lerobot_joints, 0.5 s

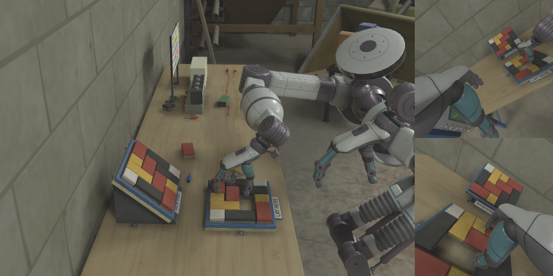R joints 136 -1 -93 96 58 -92 101, 682 301 57, 7 3 -100, 100 -4 7, 51, tips 22 12 153, 21 111 154, 8 54 93. L joints -34 73 118 114 99 -98 9, 412 623 291, 0 0 -100, -100 0 0, 119, tips 21 14 152, 30 -130 154, 6 -130 154. Torso joints 271. Base. Camera 791 1681 914, -1 -90 -43, -100 1 0
{"right_j1.pos": 135.9, "right_j2.pos": -1.4, "right_j3.pos": -92.8, "right_j4.pos": 96.4, "right_j5.pos": 58.3, "right_j6.pos": -91.7, "right_j7.pos": 101.1, "right_grip.pos": 43, "right_thumb_x.pos": 22.2, "right_thumb_y.pos": 11.6, "right_thumb_z.pos": 153.4, "right_index_x.pos": 20.9, "right_index_y.pos": 110.8, "right_index_z.pos": 154.1, "right_middle_x.pos": 8.4, "right_middle_y.pos": 54.3, "right_middle_z.pos": 92.7, "left_j1.pos": -33.9, "left_j2.pos": 72.7, "left_j3.pos": 117.9, "left_j4.pos": 114.3, "left_j5.pos": 99.3, "left_j6.pos": -97.9, "left_j7.pos": 8.9, "left_grip.pos": 100, "left_thumb_x.pos": 21.4, "left_thumb_y.pos": 13.5, "left_thumb_z.pos": 151.9, "left_index_x.pos": 29.9, "left_index_y.pos": -129.6, "left_index_z.pos": 153.6, "left_middle_x.pos": 5.7, "left_middle_y.pos": -130.1, "left_middle_z.pos": 154.5, "t1.pos": 270.5, "forward.pos": 0.0, "left.pos": 0.0, "turn_left.pos": 0.0}

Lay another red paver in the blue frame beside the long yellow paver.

{"right_j1.pos": 136.4, "right_j2.pos": -0.7, "right_j3.pos": -91.1, "right_j4.pos": 95.7, "right_j5.pos": 60.8, "right_j6.pos": -92.5, "right_j7.pos": 99.0, "right_grip.pos": 37, "right_thumb_x.pos": 19.2, "right_thumb_y.pos": 13.1, "right_thumb_z.pos": 153.5, "right_index_x.pos": 21.8, "right_index_y.pos": 99.9, "right_index_z.pos": 155.0, "right_middle_x.pos": 8.4, "right_middle_y.pos": 54.0, "right_middle_z.pos": 92.5, "left_j1.pos": -33.8, "left_j2.pos": 72.7, "left_j3.pos": 118.1, "left_j4.pos": 114.4, "left_j5.pos": 99.4, "left_j6.pos": -98.1, "left_j7.pos": 9.0, "left_grip.pos": 100, "left_thumb_x.pos": 21.4, "left_thumb_y.pos": 13.5, "left_thumb_z.pos": 151.9, "left_index_x.pos": 29.9, "left_index_y.pos": -129.6, "left_index_z.pos": 153.6, "left_middle_x.pos": 5.7, "left_middle_y.pos": -130.1, "left_middle_z.pos": 154.5, "t1.pos": 270.3, "forward.pos": -0.1, "left.pos": 0.1, "turn_left.pos": 0.0}
